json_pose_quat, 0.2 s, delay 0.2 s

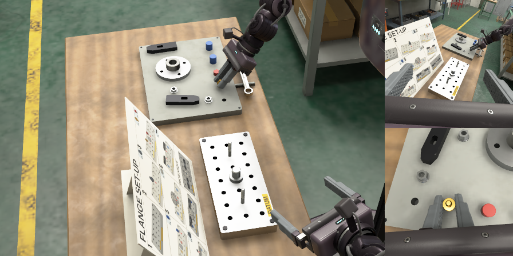R 348 -426 21, 64 -1 -76, -2 -100 0, 18. L 491 271 340, 11 -95 -28, -98 -15 13, 110. Base. Camera 901 826 1208, -24 -66 -71, -93 38 -4
{"right": {"position": [0.348, -0.426, 0.021], "rotation": [0.001, 0.939, -0.010, 0.343], "gripper": 0.018}, "left": {"position": [0.491, 0.271, 0.340], "rotation": [0.427, 0.632, -0.491, 0.421], "gripper": 0.110}, "base": [0.000, 0.000, 0.000]}

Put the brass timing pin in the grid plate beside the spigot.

{"right": {"position": [0.353, -0.410, 0.073], "rotation": [-0.008, 0.939, 0.017, 0.342], "gripper": 0.000}}
